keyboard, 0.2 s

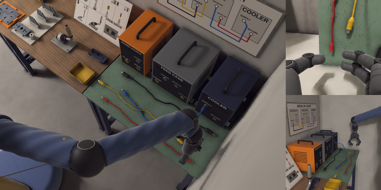R 228 1363 349, 8 99 -6, 60 0 80, 36, tips 0 -30 159, 15 28 160, -15 28 161. Base. Camera 2281, -1 90 45, 100 1 0

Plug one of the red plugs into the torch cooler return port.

> d1 f19 x1
